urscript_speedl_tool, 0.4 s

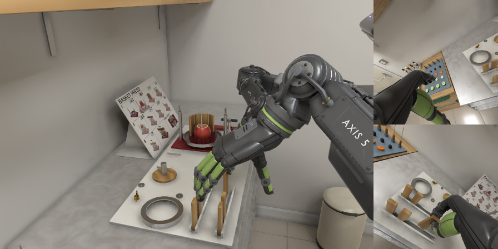R 102 478 770, 1 100 0, -96 1 28, 5, tips 15 37 124, 23 57 125, 6 56 126, -10 41 58, -21 40 53. L 75 309 438, 1 100 1, 100 0 -9, 96, tips 15 12 123, 21 -106 124, 4 -106 125, -13 -107 122, -28 -104 102. Base. Camera 626, -1 39 92, 100 4 0

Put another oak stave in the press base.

speedl(in_tool([-0.225, 0.060, -0.063, 0.00, 0.00, -0.13]), a=5) # right
rq_move(255) # right
set_thumb([0.000, 0.000, 0.000]) # right
set_index([0.000, -0.003, 0.000]) # right
set_middle([0.000, 0.000, 0.000]) # right
set_ring([-0.001, 0.006, -0.005]) # right
set_little([-0.002, 0.004, -0.003]) # right
speedl(in_tool([0.003, 0.001, -0.001, 0.00, 0.00, 0.00]), a=5) # left
rq_move(0) # left
set_thumb([0.000, 0.000, 0.000]) # left
set_index([0.000, 0.000, 0.000]) # left
set_middle([0.000, 0.000, 0.000]) # left
set_ring([0.000, 0.000, 0.000]) # left
set_little([0.000, 0.000, 0.000]) # left
set_base([0.000, 0.000, 0.000])
